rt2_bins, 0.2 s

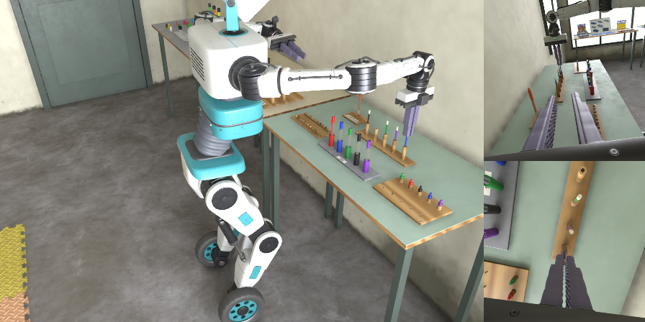R 594 -318 120, 0 0 -100, 99 16 0, 5. L 448 250 243, 20 -95 -24, -98 -21 0, 26. Base. Camera -386 -1405 890, 26 80 -54, 94 -34 -4

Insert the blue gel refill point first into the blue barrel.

0 128 128 145 128 128 128 243 128 128 128 128 128 128 204 128 128 128
